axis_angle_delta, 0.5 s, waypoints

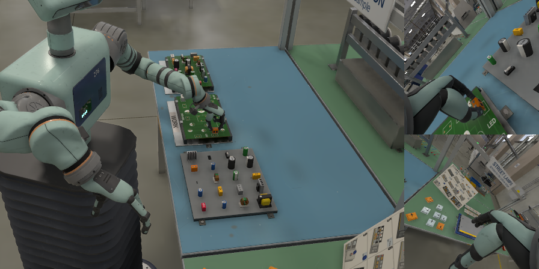R 365 -434 422, 0 0 -100, 100 0 0, 81, tips 13 -10 103, 18 89 104, 3 90 105. L 354 395 52, 0 0 -100, -90 -43 0, 9, tips 13 -25 104, 13 -55 105, 6 -37 55. Base. Camera 635 -942 1040, -19 78 -60, 96 27 4

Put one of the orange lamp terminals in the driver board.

right position: 0.0 0.0 0.0
left position: 0.0 0.0 -0.7; rotation: -0.14 -0.46 0.88 0.8; gripper: 0.0; thumb: 0.0 -0.6 -0.1; index: 0.1 0.6 -0.1; middle: 0.0 0.0 0.0
base: 0.0 0.0 0.0
